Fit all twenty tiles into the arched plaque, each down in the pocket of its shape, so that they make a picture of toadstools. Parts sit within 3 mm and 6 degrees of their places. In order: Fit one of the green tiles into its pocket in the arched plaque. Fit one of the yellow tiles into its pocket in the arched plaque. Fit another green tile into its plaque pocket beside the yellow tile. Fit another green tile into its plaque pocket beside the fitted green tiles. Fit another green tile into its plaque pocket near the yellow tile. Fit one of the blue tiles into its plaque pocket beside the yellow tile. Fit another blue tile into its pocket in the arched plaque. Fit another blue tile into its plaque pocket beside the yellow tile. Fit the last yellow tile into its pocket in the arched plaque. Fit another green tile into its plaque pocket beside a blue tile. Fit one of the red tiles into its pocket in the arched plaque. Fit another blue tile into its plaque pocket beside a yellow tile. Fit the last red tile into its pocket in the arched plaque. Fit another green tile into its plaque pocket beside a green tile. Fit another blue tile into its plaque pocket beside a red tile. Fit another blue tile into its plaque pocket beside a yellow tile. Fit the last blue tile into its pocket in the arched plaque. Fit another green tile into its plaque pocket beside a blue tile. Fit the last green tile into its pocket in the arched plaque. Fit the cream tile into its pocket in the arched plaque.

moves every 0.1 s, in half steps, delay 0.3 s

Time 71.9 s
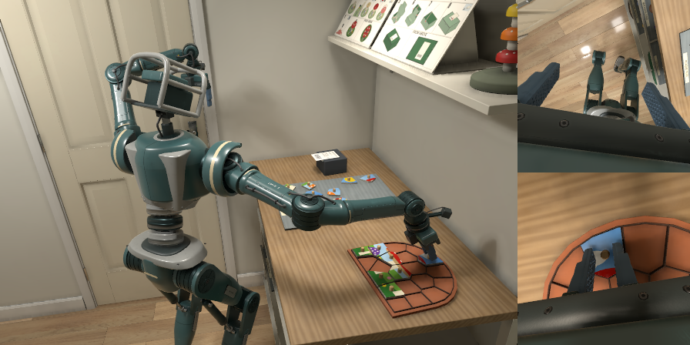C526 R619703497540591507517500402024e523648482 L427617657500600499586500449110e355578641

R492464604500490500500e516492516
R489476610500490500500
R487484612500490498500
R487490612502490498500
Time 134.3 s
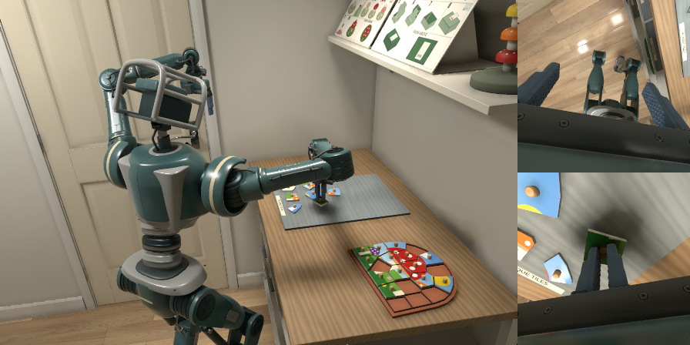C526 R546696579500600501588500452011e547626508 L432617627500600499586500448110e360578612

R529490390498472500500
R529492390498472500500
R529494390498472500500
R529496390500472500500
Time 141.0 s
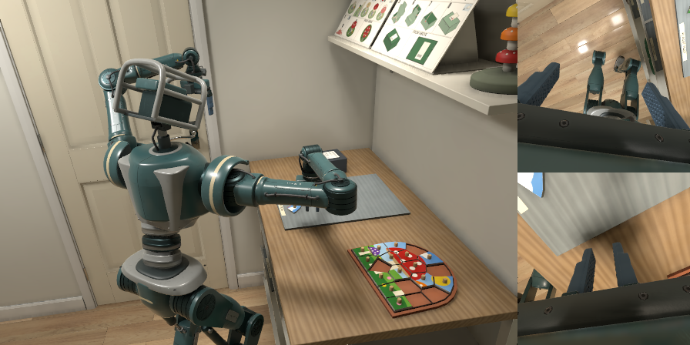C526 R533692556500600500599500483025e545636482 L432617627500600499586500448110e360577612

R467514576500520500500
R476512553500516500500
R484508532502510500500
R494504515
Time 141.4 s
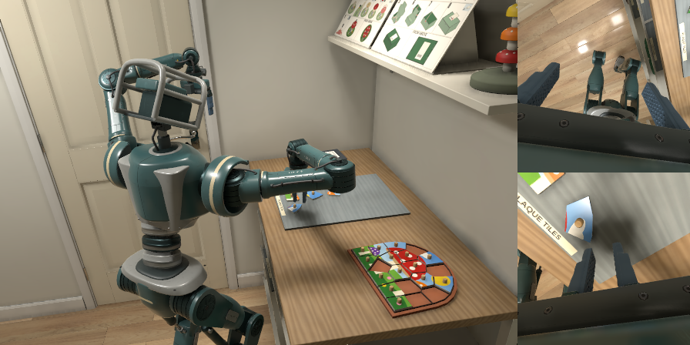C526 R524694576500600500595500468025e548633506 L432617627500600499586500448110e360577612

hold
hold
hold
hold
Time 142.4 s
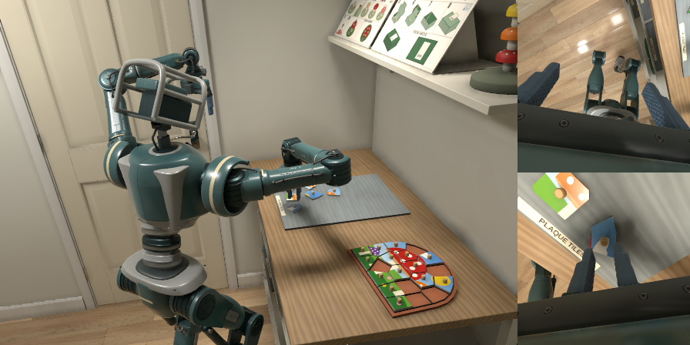C526 R520696584500600500592500460025e548634515 L432617627500600499586500448110e360577612

R500536502
R500540502e499510508
R500532500e499504506
R500520500
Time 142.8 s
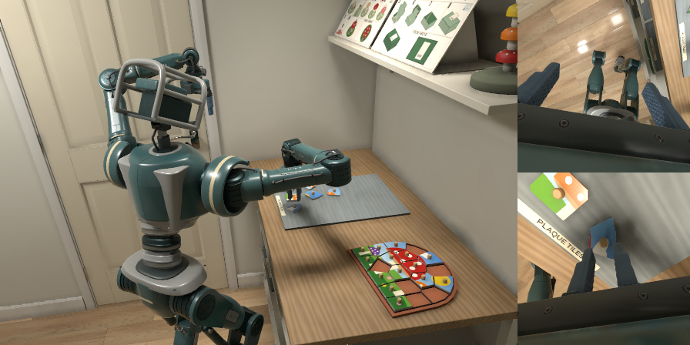C526 R520698584500600500592500460025e548634515 L432617627500600499586500448110e360577612

R500512500
hold
hold
hold
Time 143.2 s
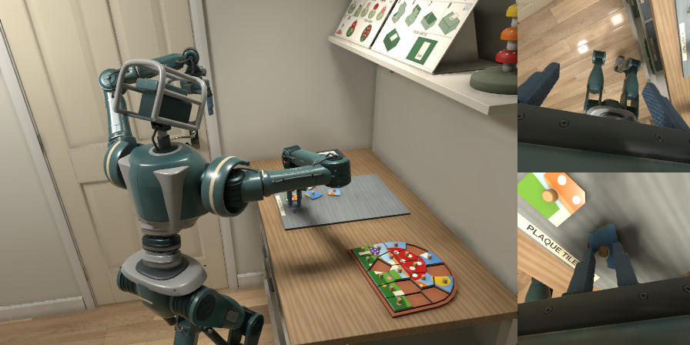C526 R520704585500600500592500460025e548636516 L432617627500600499586500448110e360578612

R500500500500500500475
hold
hold
hold
hold
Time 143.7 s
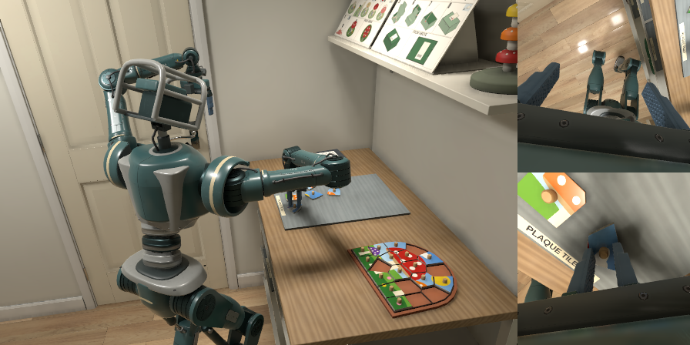C526 R520704585500600500592500460022e548636516 L432617627500600499586500448110e360578612

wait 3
R502488498
R505474495500496500500
R522458483500488500500
R540450467498480500500
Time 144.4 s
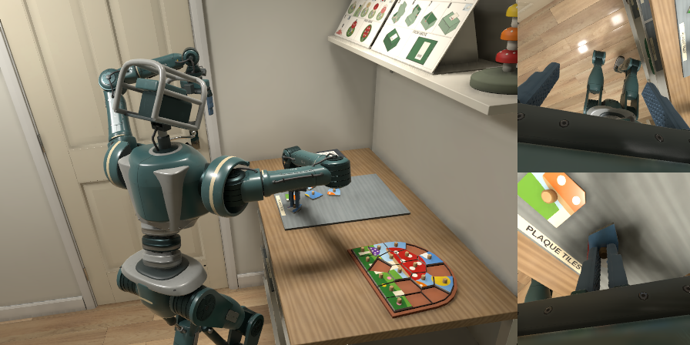C526 R520704585500600500592500460011e548636516 L432617627500600499586500448110e360578612

R559454451500472500500
R571464439500466500500
R581476432498466500500
R582484430498466500500
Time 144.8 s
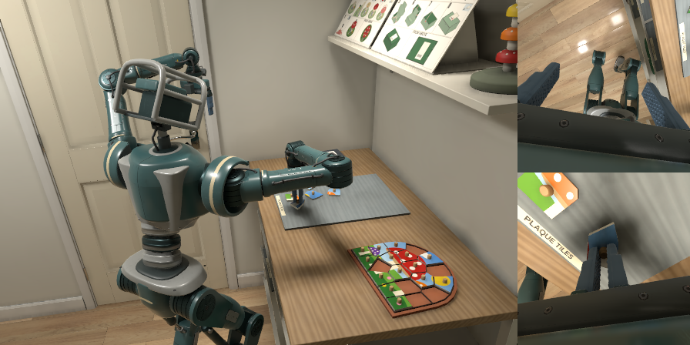C526 R525697581500600500595500468011e548634510 L432617627500600499586500448110e360578612

R582490430500464500500
R582492430500464500500
R583496432500464500500
R583498432498464500500
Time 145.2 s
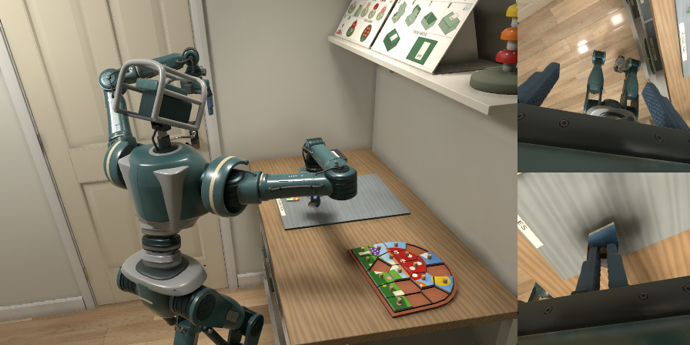C526 R541691568500600500600500491011e547634493 L432617627500600499586500448110e360578612

R582500430498464500500
R582500430500464498500
R582502430500464498500
R582504430500464500500
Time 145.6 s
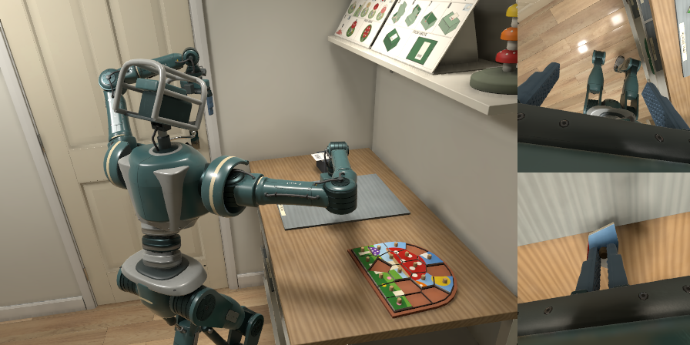C526 R558690553499600500599501517011e544636479 L432617627500600499586500448110e360578612

R583504432498464500500
R583504432500464500500
R583506432500464498500
R582508430500464498500
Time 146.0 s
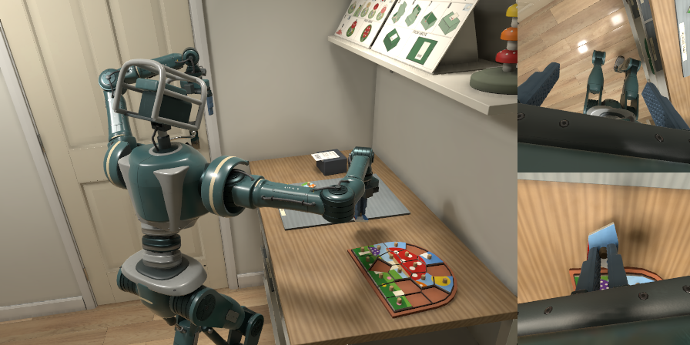C526 R575690538499600500591500542011e541637472 L432617627500600499586500448110e360578612

R582510430498464500500
R581512432498464500500
R571514439500466500500
R561516451500468498500
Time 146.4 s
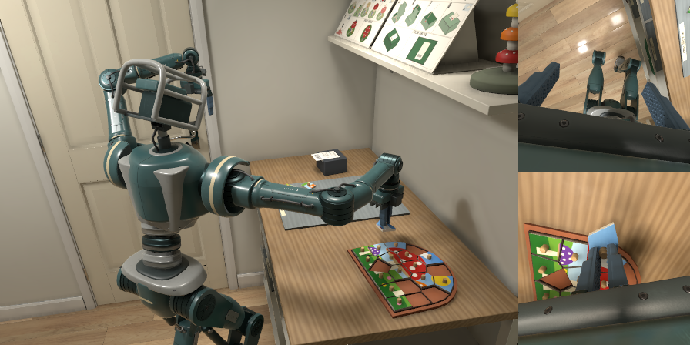C526 R591691526500600500579500561011e540638470 L432617627500600499586500448110e360578612

R544514465500476498500e511494523 Le498500500
R528510479500484498500
R513504492
hold
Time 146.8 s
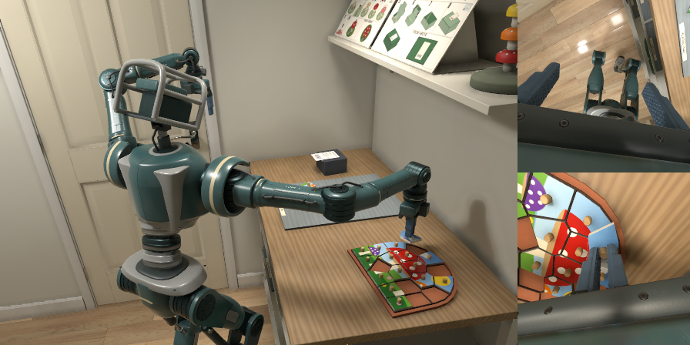C526 R608695511499600500560500580011e542638475 L432617627500600499586500448110e360578612

R500500500
hold
hold
hold
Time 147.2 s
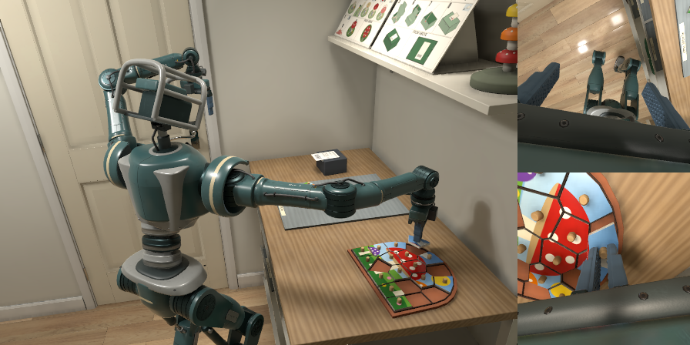C526 R612696508500600500554500584011e543637477 L432617627500600499586500448110e360578612

R500500502
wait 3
R496520502
R496540504500498500500
R498540502
R500528500
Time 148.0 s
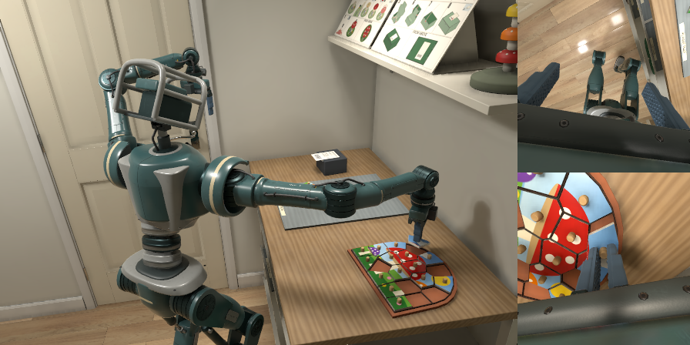C526 R612696508500600500555499584011e543637477 L432617627500600499586500448110e360578612

R498520500
R500516500
hold
R500506500
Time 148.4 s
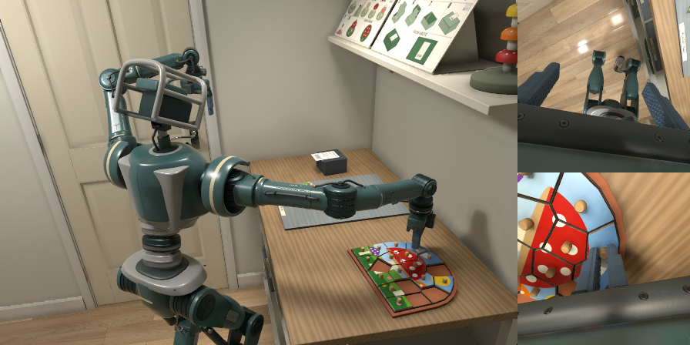C526 R611704509500600500554500584011e544638478 L432617627500600499586500448110e360578612

hold
hold
R500504500500500502514
hold
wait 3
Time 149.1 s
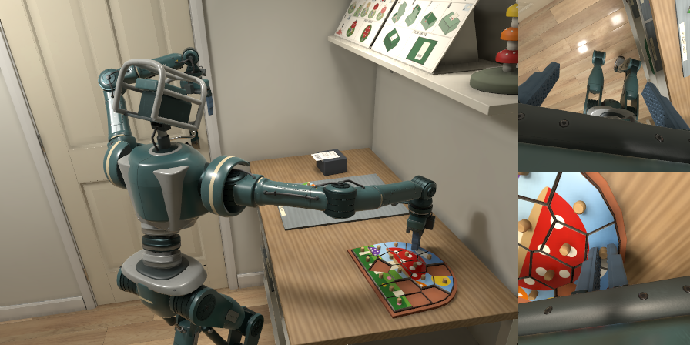C526 R611705509500600501554499584011e544639478 L432617627500600499586500448110e360578612

hold
hold
hold
R498486504
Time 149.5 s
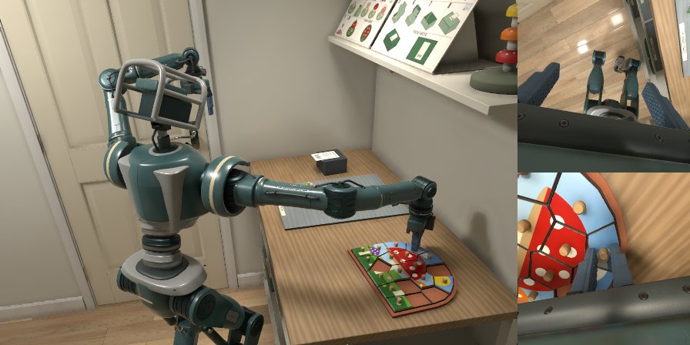C526 R611705509500600500554500584023e544639478 L432617627500600499586500448110e360578612

R497470508500502500500
R487454528500506498500
R477448549498512498500
R466454574500516500500
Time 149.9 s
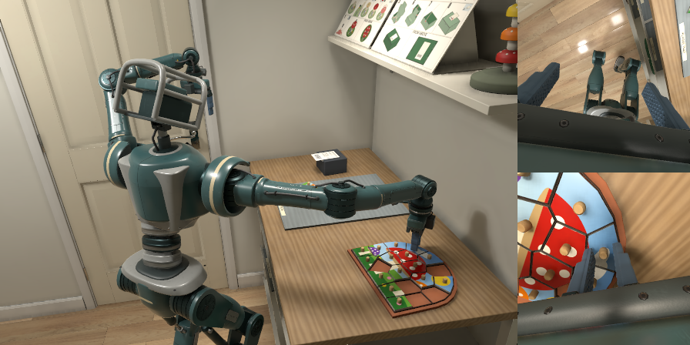C526 R611703509500600501554500584025e544638478 L432617627500600499586500448110e360578612

R458466591500518500500
R453478600500518500500
R453484602500518500500
R453490602500520500500e511490543
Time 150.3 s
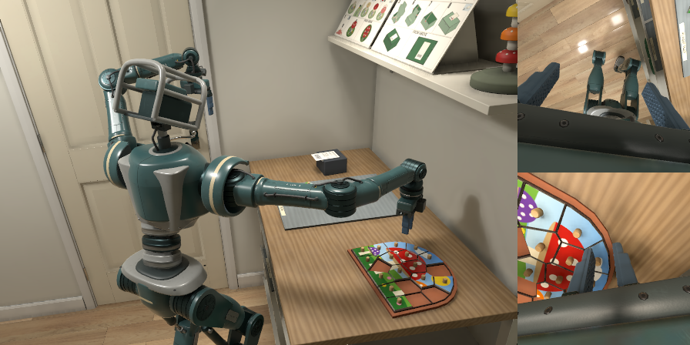C526 R606694521500600500561500579025e544637478 L432617627500600499586500448110e360578612

R453494602500520502500e512488549
R453498602502520502500e512488555
R451500602502520500500
R451502602500520500500
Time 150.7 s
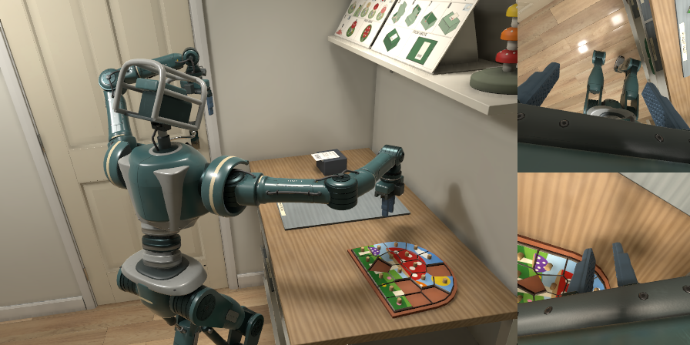C526 R596690542500600499572500570025e546636485 L432617627500600499586500448110e360578612

R451502602500518500500
R453504602500518500500
R453504602502518500500
R453506600502520500500
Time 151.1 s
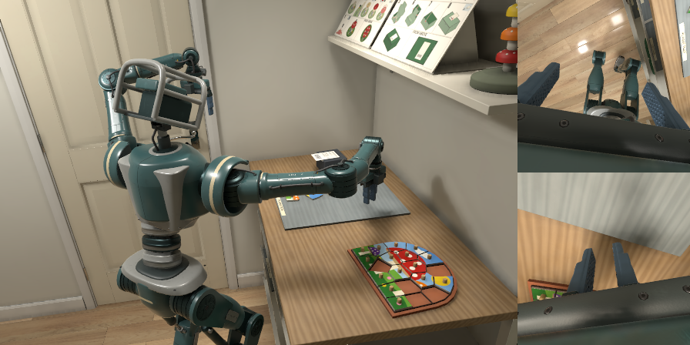C526 R585690564500600500581500559025e548634497 L432617627500600499586500448110e360578612

R453508600500520500500
R453508602500520500500
R453512600502518498500
R458514589502518498500
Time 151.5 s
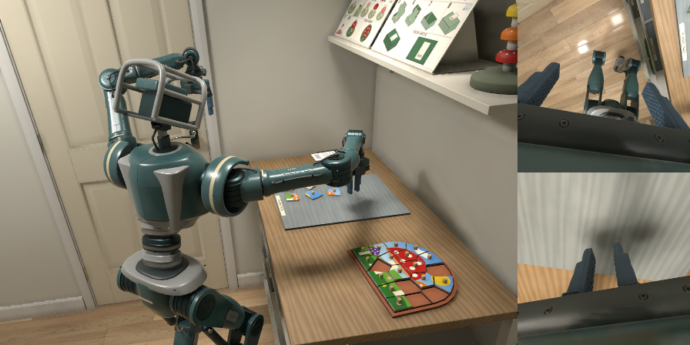C526 R576691585500600500588500547025e548633513 L432617627500600499586500448110e360578612

R465516577500516500500e473504576
R476516553500512500500e478504553
R486512532502508500500e488504532
R496506515e494500515
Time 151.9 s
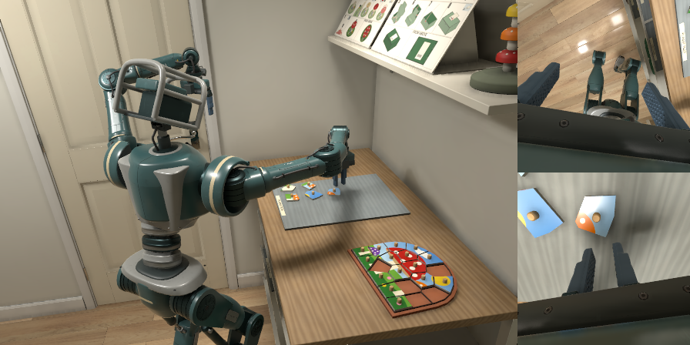C526 R566694605500600500594500535025e544634531 L432617627500600499586500448110e360578612

Re498498504 Le502502498
R500498500
hold
R500506498
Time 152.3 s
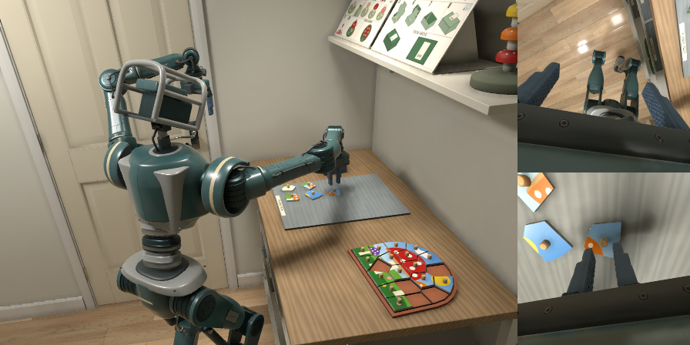C526 R563696611500600500595500530025e540635540 L432618627500600499586500448110e360578612

R500520500
R500534498
R500538498
R500530500
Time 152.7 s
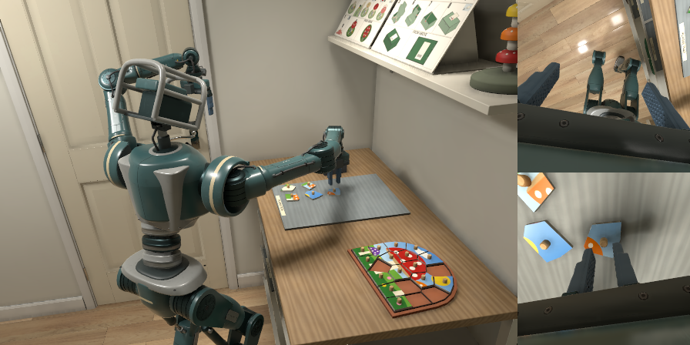C526 R563697611500600501595500530025e540635539 L432617627500600499586500448110e360577611

R498520500
R498512500
R500506500
hold
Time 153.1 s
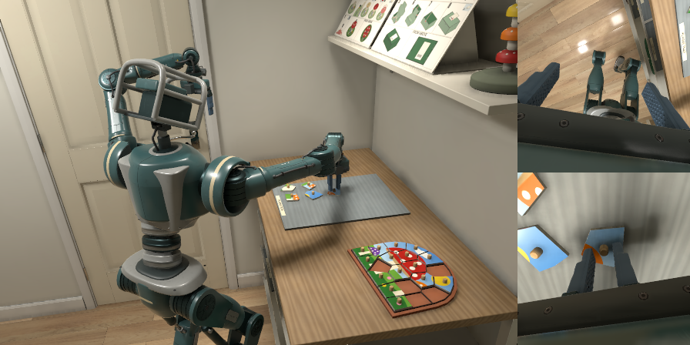C526 R563704611500600500595500530025e540638540 L432617627500600499586500448110e360577612

hold
R500500500500500500475
hold
hold
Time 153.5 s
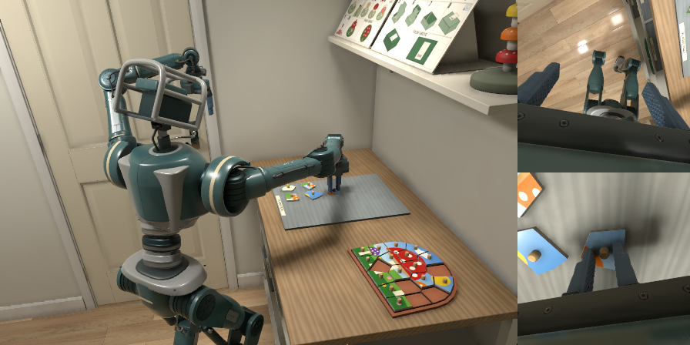C526 R563705611500600501595500530025e540639540 L432617627500600499586500448110e360577612

hold
hold
hold
R500488498
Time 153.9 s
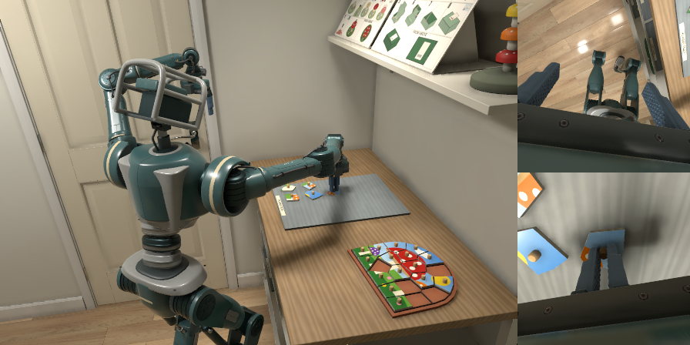C526 R563705611500600501595500530010e540639540 L432617627500600499586500448110e360577612

R503472492500502500500
R509456471500508500500
R514448448500512500500
R523452423500516500500
R527462406500518500500
R530474396498520500500
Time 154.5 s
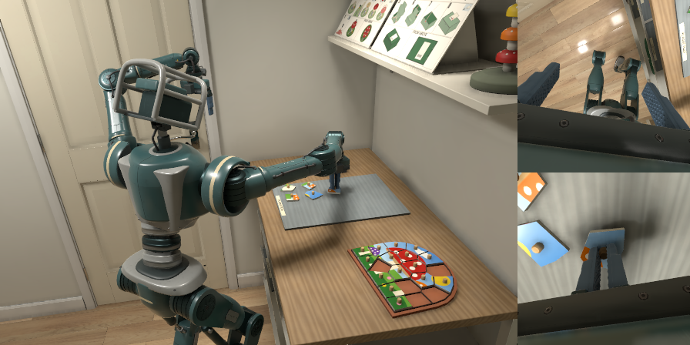C526 R564700608500600500596500528010e542636537 L432617627500600499586500448110e360577612

R530480396498520502500
R530486396498520502500
R530490394500520500500
R530494394500520500500
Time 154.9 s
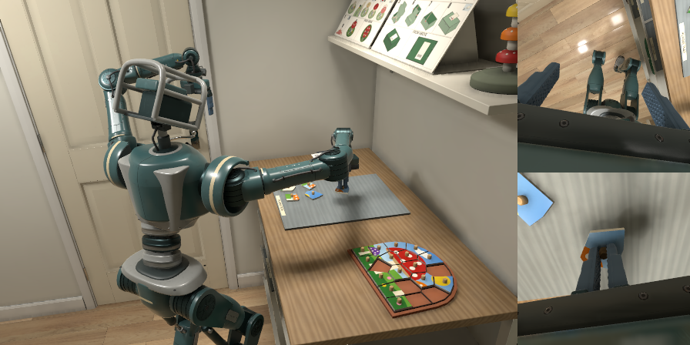C526 R569691590501600501599499516010e547632518 L432617627500600499586500448110e360578612

R530496394498520500500
R530498394498520500500
R532498394500520500500
R532500394500520500500
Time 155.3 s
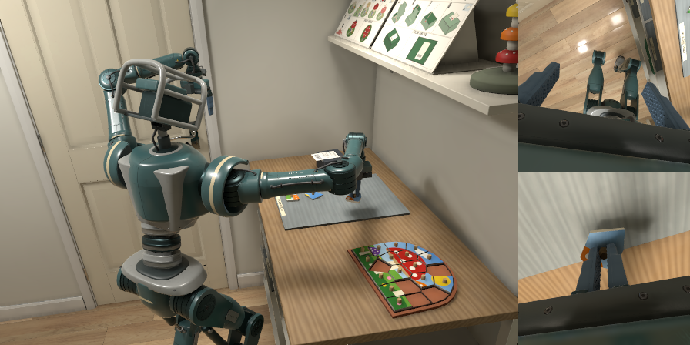C526 R576689568500600501600500501010e548633498 L432617627500600499586500448110e360578612

R530502394500520500500
R530502394500520500500
R532504394498520500500
R532506394498520500500
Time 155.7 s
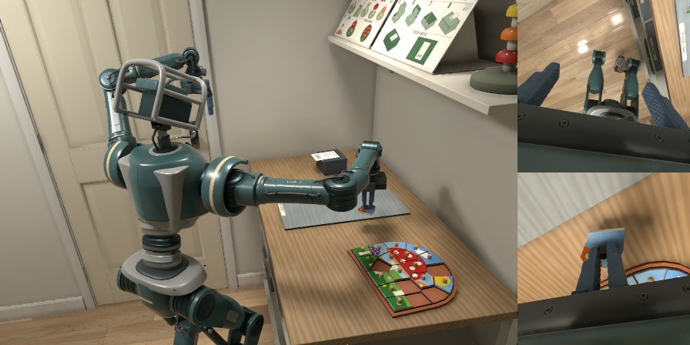C526 R582689545500600500599500486010e544635480 L432617627500600499586500448110e360578612

R530506394500520500500
R530506394500520500500
R532506394498520500500e474512463
R532506394498520500500e476516471
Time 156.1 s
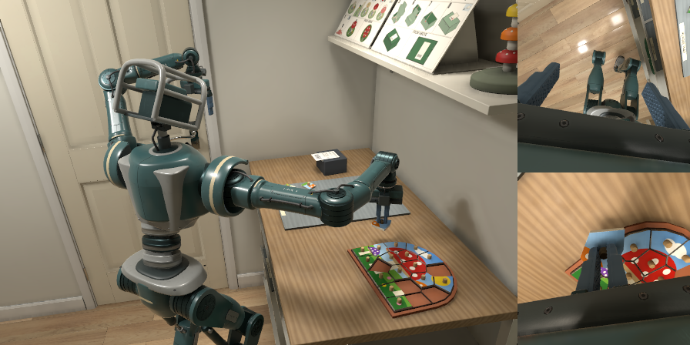C526 R589690523500600500596500472010e539638467 L432617627500600499586500448110e360577612

R530506394500520500500
R530508394500520500500
R530510394498520498500
R530512394498520498500
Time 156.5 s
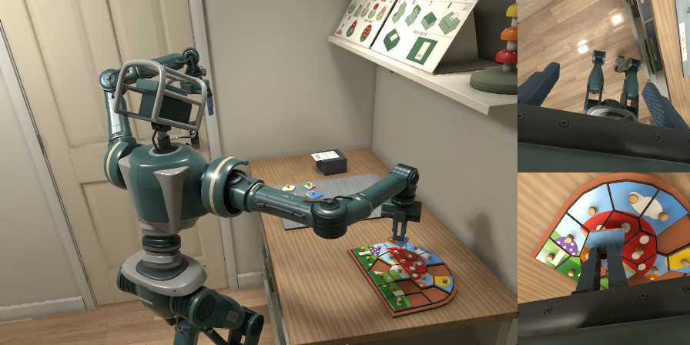C526 R596691501500600500591500458010e533640459 L432617627500600499586500448110e360578611

R530514396500520500500
R527518406500520500500
R523520423498518498500
R516516446498514498500
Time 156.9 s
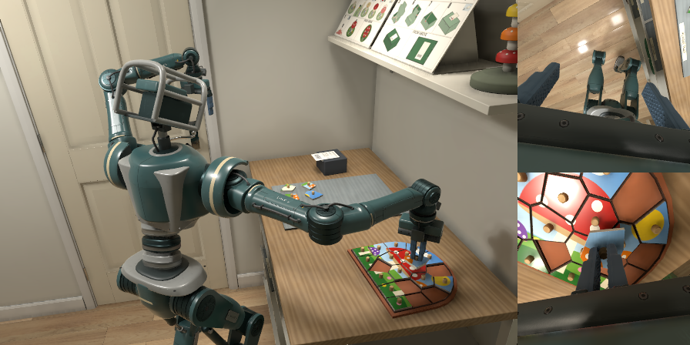C526 R602693478500600500584500445010e530641455 L432617627500600499586500448110e360578611

R510510467
R506504485500504500500
R502502496
hold
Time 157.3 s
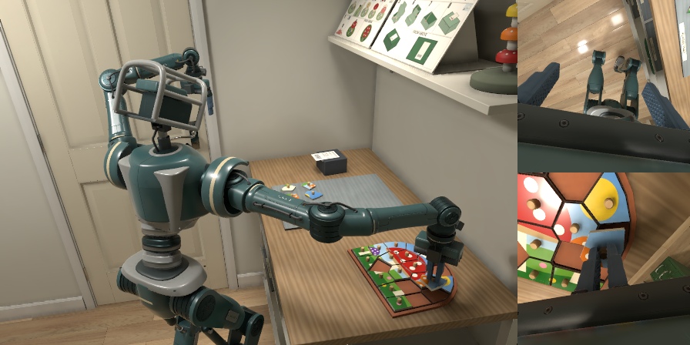C526 R607697462500600500576500435010e532641457 L432617627500600499586500448110e360578611

hold
R500516500500498500500
R500530500
R500532500
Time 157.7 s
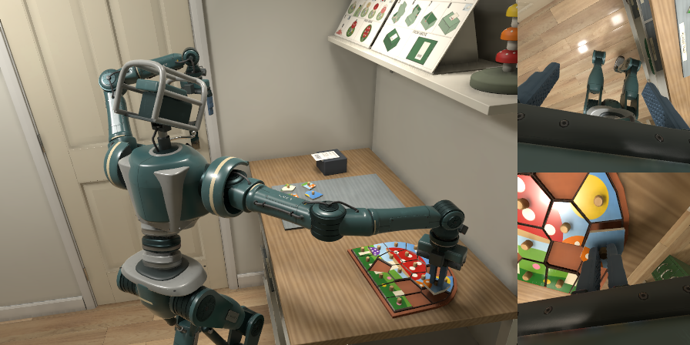C526 R607698460500600500575500434010e532640458 L432617627500600499586500448110e360578611

R500524500
R500518500
R500516500
hold
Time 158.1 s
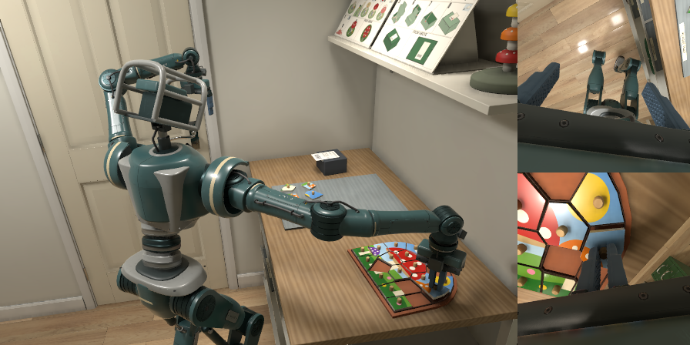C526 R607703460500600500575500434010e533641458 L432617627500600499586500448110e360578611

hold
hold
R500504500500500500514
R500502500
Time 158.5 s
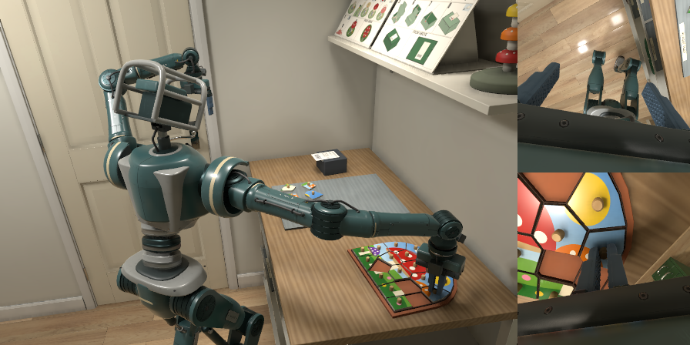C526 R608705460500600500575500434011e533641459 L432617627500600499586500448110e360578611

hold
hold
hold
hold
hold
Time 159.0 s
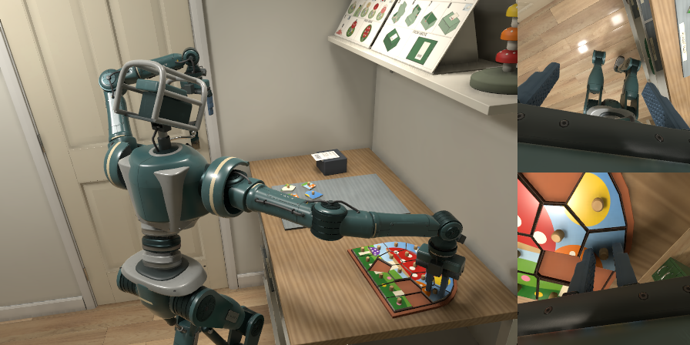C526 R608706460500600500575500434025e533641458 L432617627500600499586500448110e360578611

R498486502
R495472509500502500500
R487458528502506500500
R479452549502510498500
R470454572504514498500
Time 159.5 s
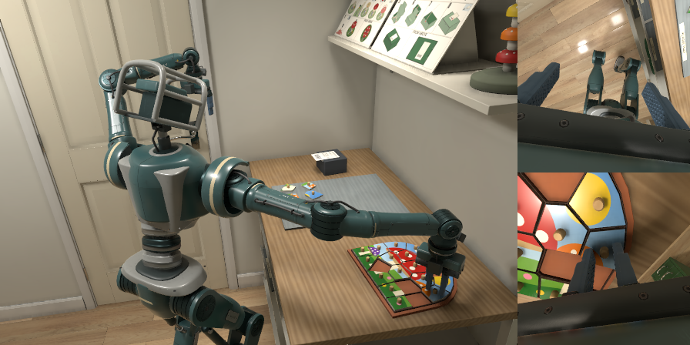C526 R607704460500600500575500434025e533641458 L432617627500600499586500448110e360578611

R462462587504516498500
R457472594504518496500e484504482
R455480598504518496500e486510487
R455486598504518496500
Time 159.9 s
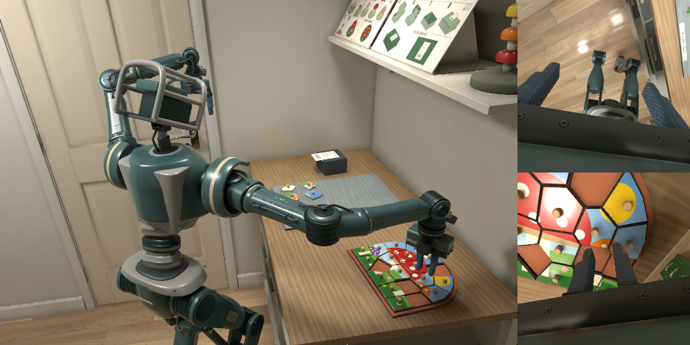C526 R602694472502600502570500428025e529640453 L432617627500600499586500448110e360578611

R455492600504518498500
R455494598504518498500
R457494600506518497500
R457494600505518495500
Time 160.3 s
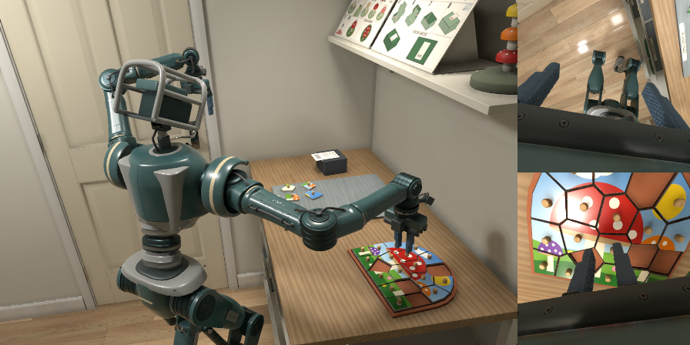C526 R593690492506600503560499420025e526641450 L432617627500600499586500448110e360578611

R455496600504516496500
R455498598504516496500
R457500598504518496500
R457500598504518496500
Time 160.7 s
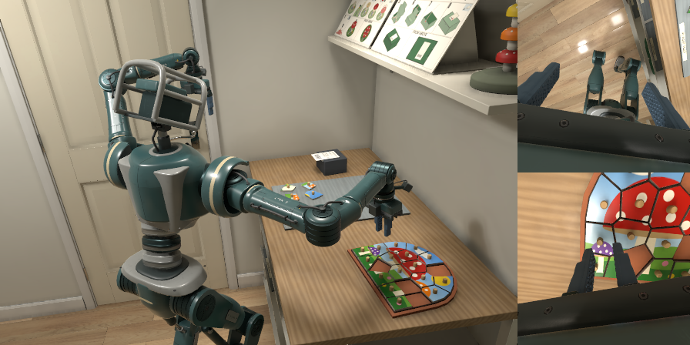C526 R584689512509599505549500413025e528640453 L432617627500600499586500448110e360578611

R455500598502518496500
R455502598502518496500
R457502598504518496500
R457502598504518496500
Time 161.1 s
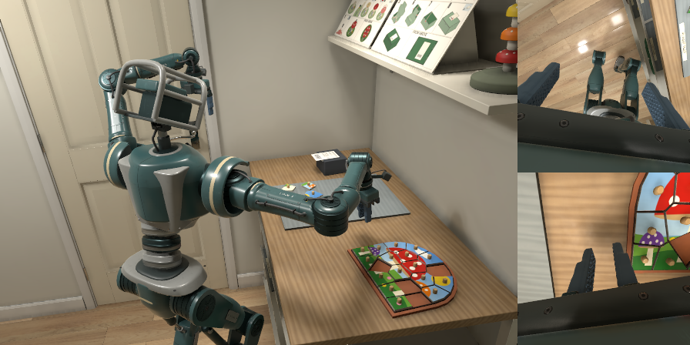C526 R574689533513599505538500408025e535639461 L432617627500600499586500448110e360578611

R455502598502518496500
R455504598502518496500e530488589 Le500502500
R457504596502518496500
R459502595501518494500
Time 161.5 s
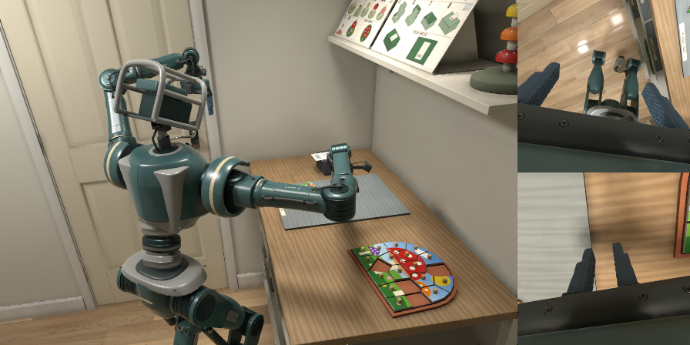C526 R565689553517598504526500403025e542638475 L432617627500600499586500448110e360578611

R455506596501518494500
R455508598501516494500
R457508598502516496500
R457510596502518496500
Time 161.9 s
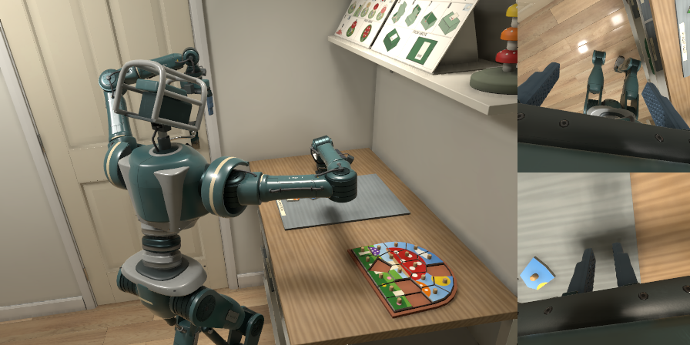C526 R555690574521598502513500401025e548636495 L432617627500600499586500448110e360578611

R457514594501518494500e480496609
R460516585501516494500
R468516572502514496500
R477514549502512498500
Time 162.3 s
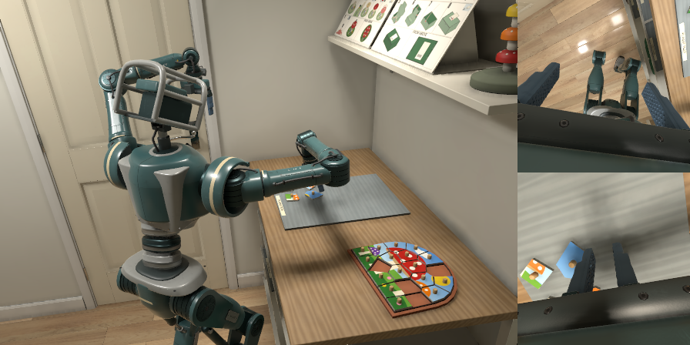C526 R546692594524597500500500400025e547636518 L432617627500600499586500448110e360578611

R487510530502508498500
R493504513
R498502504
hold
